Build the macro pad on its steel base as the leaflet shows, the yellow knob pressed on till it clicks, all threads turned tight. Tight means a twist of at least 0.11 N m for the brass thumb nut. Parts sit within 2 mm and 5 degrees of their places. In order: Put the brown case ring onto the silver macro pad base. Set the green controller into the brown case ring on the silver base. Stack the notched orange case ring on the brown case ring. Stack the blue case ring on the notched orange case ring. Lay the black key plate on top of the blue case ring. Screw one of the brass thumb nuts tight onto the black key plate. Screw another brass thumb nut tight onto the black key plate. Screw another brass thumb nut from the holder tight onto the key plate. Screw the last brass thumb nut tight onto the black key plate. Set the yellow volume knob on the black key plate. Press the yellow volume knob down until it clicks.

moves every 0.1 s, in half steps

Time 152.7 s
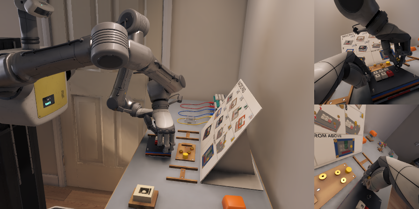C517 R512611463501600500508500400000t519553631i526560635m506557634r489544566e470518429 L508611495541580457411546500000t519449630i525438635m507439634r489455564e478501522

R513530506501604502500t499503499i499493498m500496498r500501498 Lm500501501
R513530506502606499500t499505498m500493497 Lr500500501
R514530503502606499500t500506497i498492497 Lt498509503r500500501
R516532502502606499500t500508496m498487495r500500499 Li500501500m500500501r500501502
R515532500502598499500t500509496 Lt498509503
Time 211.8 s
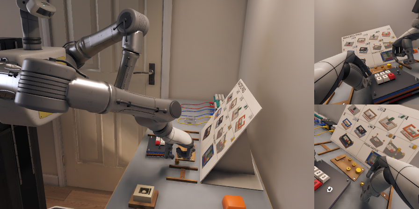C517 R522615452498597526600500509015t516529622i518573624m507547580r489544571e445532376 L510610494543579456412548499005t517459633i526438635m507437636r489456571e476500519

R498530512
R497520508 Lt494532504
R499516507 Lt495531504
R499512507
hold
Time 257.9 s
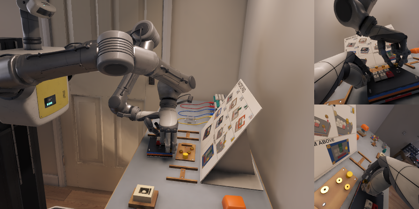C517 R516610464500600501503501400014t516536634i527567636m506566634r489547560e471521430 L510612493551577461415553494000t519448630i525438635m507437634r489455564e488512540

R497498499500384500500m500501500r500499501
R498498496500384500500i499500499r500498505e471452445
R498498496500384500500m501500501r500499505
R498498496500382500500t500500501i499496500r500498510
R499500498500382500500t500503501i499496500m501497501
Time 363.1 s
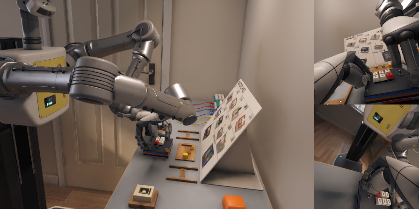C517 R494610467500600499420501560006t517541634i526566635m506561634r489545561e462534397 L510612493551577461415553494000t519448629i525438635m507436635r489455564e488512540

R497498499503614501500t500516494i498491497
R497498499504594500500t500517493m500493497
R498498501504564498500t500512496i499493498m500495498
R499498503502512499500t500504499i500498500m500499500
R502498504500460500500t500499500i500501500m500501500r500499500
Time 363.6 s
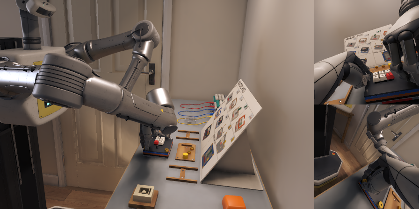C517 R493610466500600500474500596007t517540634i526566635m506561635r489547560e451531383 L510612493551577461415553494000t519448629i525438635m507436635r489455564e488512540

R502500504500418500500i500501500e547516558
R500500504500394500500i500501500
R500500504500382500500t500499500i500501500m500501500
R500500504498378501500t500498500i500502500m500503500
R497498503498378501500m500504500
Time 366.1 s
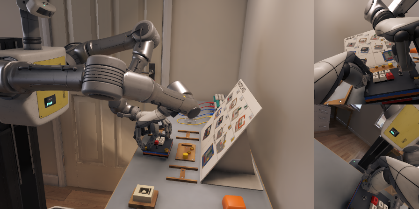C517 R494610467500600499403500523006t517542634i526563636m507564636r489545562e466534406 L510612493551577461415553494000t519448629i525438635m507436635r489455564e488512540

R500500500502618499500t501518493i498490496r500501498
R500500500502620499500t501518494
R499500498502614499500t501518493i497488495m500492496r500501499
R499498498502594499500t501515494i497490496m500495497
R499498503502566499500t500512495i498492497m500497498
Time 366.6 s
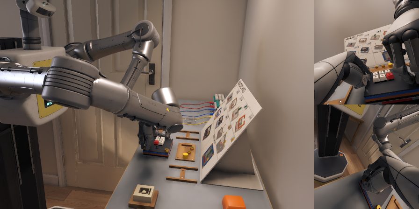C517 R493610466499600499465500594005t517542634i527564635m506562635r489546560e453532385 L510612493551577461415553494000t519448629i525438635m507436635r489455564e488512540

R502498504502536499500t500512495m500496498
Rt500513495i497491497
Rt501516495m500495498
Rt501518494i497490497m500494498
R501500502500500500500t501519493i497488496m500493497
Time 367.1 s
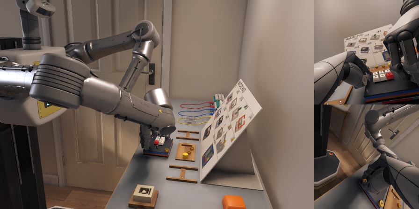C517 R493610466499600500481499598006t517541634i526564636m506562635r489546560e450531382 L510612493551577461415553494000t519448629i525438635m507436635r489455564e488512540

Rt501518493
Rt501518493
Rt501518493
R501500502500500500500t501518493m500494497
Rt501518493
Rt501518493
Rt501518493
Rt500516494i497489496m500494498
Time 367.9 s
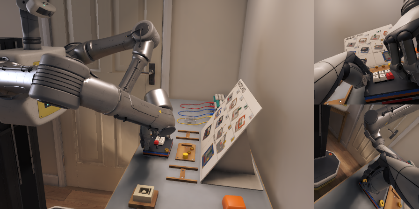C517 R493610466498600501482499598006t517541634i526564636m507562635r489546560e450531381 L510612493551577461415553494000t519448629i525438635m507436635r489455564e488512540

R501498502499482498500t500507498i499495499m500497499
R502498504499460498500t500499500i500501500m500500499
R502500506499434498500m500500499
R502500506499414498500m500501500
R500500504499400498500t500500499i500500499m500501500
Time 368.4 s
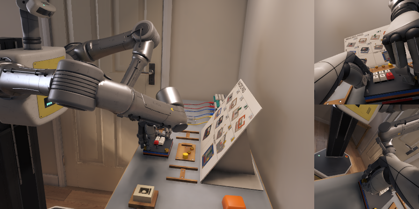C517 R494610467500600501438499579009t517539634i527567636m507563635r489546560e456534388 L510612493551577461415553494000t519448629i525438635m507436635r489455564e488512540

R500500504498396501500t500501500i499497499m500501501r500498505
R500500504498394501500t501508498i498493498m500497499r500497510
R499498503498394501500t501515495i498490497m500493497r500498506
R499500503498408501500t502519493i497488496m500491495r500501499e535486581
R499500503496430502500t501517494m500493497r500500497
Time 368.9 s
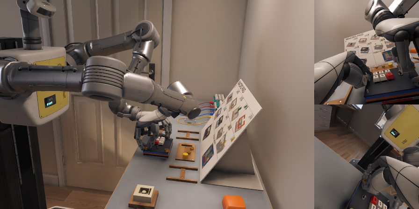C517 R494610467500600501400500506006t517542634i526566636m507561634r489544565e467535408 L510612493551577461415553494000t519448629i525438635m507436635r489455564e488512539

R498498501496472500500t500511496i498491497m500496498r500500497
R497498499497514499500t500511496r500501497
R498500496500556500500t500512496r500501497
R498500496500584500500t501513495
R500498496500600500500t501516494i498491497m500494497r500501498
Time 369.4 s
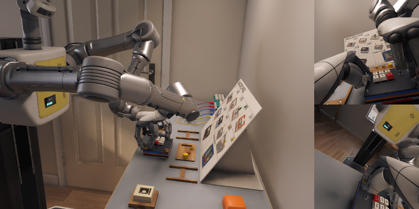C517 R494610467500600499408501538006t517541634i526565635m507562634r489545562e466534405 L510612493551577461415553494000t519448629i525438635m507436635r489455564e488512540

R498500496502606499500t501518493i498490497m499493497
R498498496503606501500t501518494m499492497
R499498498503604501500t501517494
R497498499503590501500t501517493m500494497r500501500
R498498501502570499500t501517493i497489496m500497498
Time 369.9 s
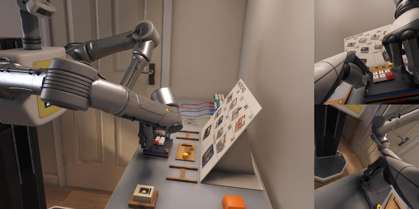C517 R494610466499600500468500595004t517542634i527565636m506559633r489547560e453533385 L510612493551577461415553494000t519448629i525438635m507436635r489455564e488512540

R499498503502542499500t501517493
R499498503502518499500t500516494
Rt500516494m500497499
Rt500517493
Rt500515494
Rt500507498i499495499m500498499
Rt500499500i500501500m500500499
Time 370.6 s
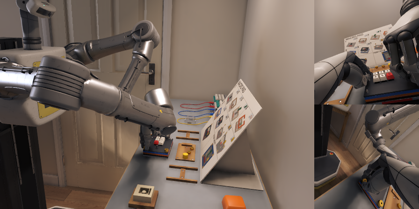C517 R493610466499600500480500598005t517541634i527565636m506560634r489547560e450532381 L510612493551577461415553494000t519448629i525438635m507436635r489455564e488512540

Rm500501500
Ri500501500
Rt500500499i500501500m500501500
Rt500499500i500502500m500502500
Rt499496500i500505500m500505500
Ri500503500
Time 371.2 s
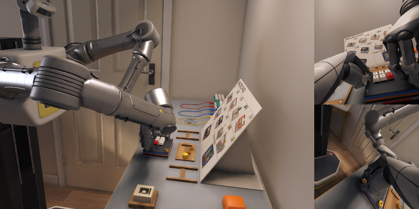C517 R493610466500600500480499598014t516537634i527570636m506564633r489547560e450532381 L510612493551577461415553494000t519448629i525438635m507436635r489455564e488512540

Rt499496500i500501500r500499502
Ri499498499m500502501r500498505
R499500503500484500500t500498500m501502501r500499506
R499500503500462500500m501502501r500499506
R500500504500430500500i499500500r500499505
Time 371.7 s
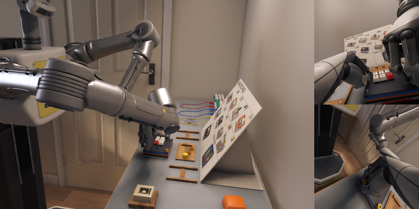C517 R493610466500600501463499593018t516534634i526569635m507568635r489545568e452533383 L510612493551577461415553494000t519448629i525438635m507436635r489455564e488512540

R502500504498404501500t500499501m500501501r500498504e559518575
R500500506498390501500
R499498507498386501500
R498498505498400501500r500500501
R500498504498422501500t500501500m500499500
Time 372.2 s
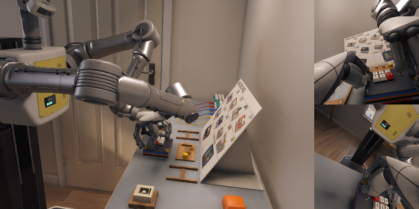C517 R493610467499600501404499529020t516533635i526569635m507568635r489543571e465536403 L510612493551577461415553494000t519448629i525438635m508436635r489455564e488512539

R499500503497446499500
R498502501497460499500t501506499i500498500m500498499r500500499
R498502501498476501500t501511497i499496499m500496498r500500497
Rt500499500i500498500m500499500r500500499
Rr500500501
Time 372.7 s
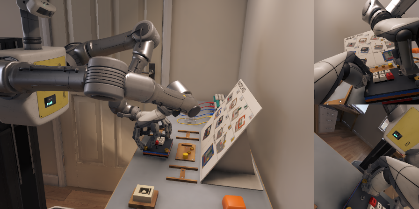C517 R493610468499600500400499505013t516537634i525567635m507566635r489543570e468535410 L510612493551577461415553494000t519448629i525438635m508436635r489455564e488512539

Ri501502501
Rt500498500i500498500m500497500
Rt500499500i500495500m500495500
hold
Rt500499500i499500500m500495500
Rt500501500i499498499m500499499
Rt501512496i499492497m500495497r500500498
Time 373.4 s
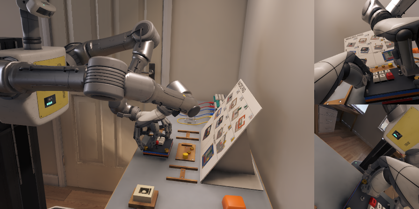C517 R493610468499600500400499505012t516535634i525565636m507561635r489543571e468535410 L510612493551577461415553494000t519448629i525438635m508436635r489455564e488512540

Rt502523492i498487496m499490495r500500497
Rt503527489i497484494m499487493r500500497
Rt502525490m499490495r500500497
Rt502525489i497483493r500500497
R500500500500510500500t502525489i497482493r500500497
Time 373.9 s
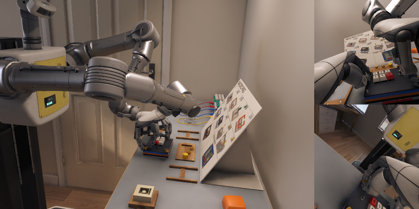C517 R493610468499600499400499505004t517540633i525564635m506556633r489543566e468535410 L510612493551577461415553494000t519448629i525438635m508436635r489455564e488512539

R500500500500524500500t502525489m500493497r500501497e495502487
R499500498502534499500t502524490m500495498r500501497
R499500498501536497500t502524490i496481492m501502502r500501497
R497500499500538500500t502525489i496479492m500501502
R497500499500538500500t502525489i496478492r500501498
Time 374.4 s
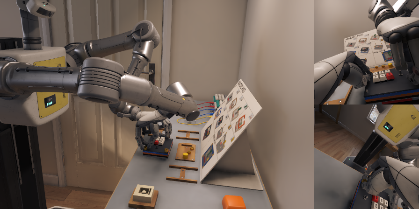C517 R493610467500600500405500531001t517541633i526565636m506551631r489545562e466535404 L510612493551577461415553494000t519448629i525438635m508436635r489455564e488512540

R499502498500538500500t501525489i496478491m500500501
R500502500500536500500t501525489r500502499
R500504500500536500500t501523490i496477490
R500504500502538499500t501523490
R500504500502538499500t500522490i495476490
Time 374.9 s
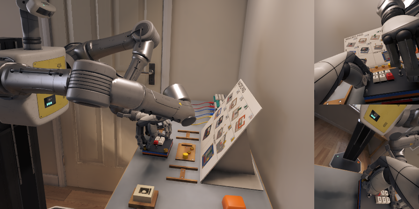C517 R494610467500600500420500560000t518544632i530563636m506551631r489547560e462536397 L510612493551577461415553494000t519448629i525438635m508436635r489455564e488512540

R500502500500538500500t500522490
R498502501500538500500t502523490i491486495m500493496
R495502504500536500500t501515494i496499500m500494497
R495500504500536500500t500509497i497500501m500496499
R498502505502536499500t499506498m499498500r500499502
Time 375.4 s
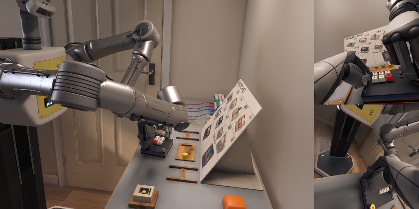C517 R493610466500600499443500582000t519551630i526554634m507551632r489547560e457535389 L510612493551577461415553494000t519447629i525438635m508435635r489455564e488512540

R500502506502528499500t500507497i497494498m499497499e486496482
Rt500509496i497493497m499496498
R502502506500504500500t500510496i497492497m500495498
Rt500511496i497491496
Rt500512495i496490496m500495498
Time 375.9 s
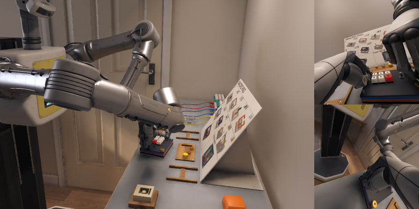C517 R493610466499600500454500589000t519551631i527555635m507549632r489546562e455534386 L510612493551577461415553494000t519447629i525438635m508435635r489455564e488512540

R499500503t503513494m499495497 L501500502500500500500
Rt503514493m499494497
Rt503514492i497489495m499494496r500500499 Lt498508503
R499498503t503514491i497488495 Lt498506502i500503499m499503499
Rt503514491 Lt498506502
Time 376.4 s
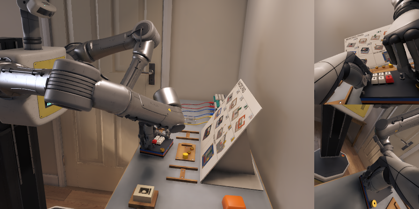C517 R494610466499600500454500589000t519552629i528555635m506547631r489546561e454534386 L511612493551577461416553494000t519449630i525438635m507439635r489455564e488512540

R496492502t501506495i497493497m499498499r500501497 L496502502t498506502r500500499
R497480503t500498499i498498499m500503502 L496498502t498506502r500499499
R495474504500494500500t498489502i500502501m500507504 L496496502t498506502r500499499
R494480507500482500500i500503502m501507504r500500501 L497496497t498505502
R492490507500472500500t498491502m500507503r500499502 L497500497t498511504i500499500m501497501r500502508
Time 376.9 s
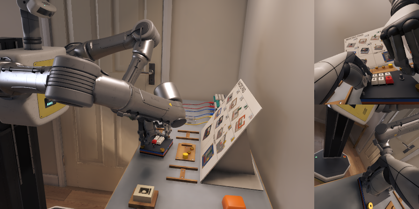C517 R493606467500600500447499585000t518544630i528558637m506552634r489547559e455532387 L510611492551577462415553494000t518452631i525440635m506441634r489455564e488511540

R491496510500466500500t498490502i500505501m500509502r500498505 L497508499t498512505i500498501
R492498507500468500500t498489502i501513501m501513501r500499507 L498514501t497514505r500501506
R498498501500500500500t498490502i500512501m501513501r500498509 L499498503500500500500t497516505
Rt499494501i499510500r500498507 Lt496520506
R501500497t500498501i498501498 L500500500t496521505
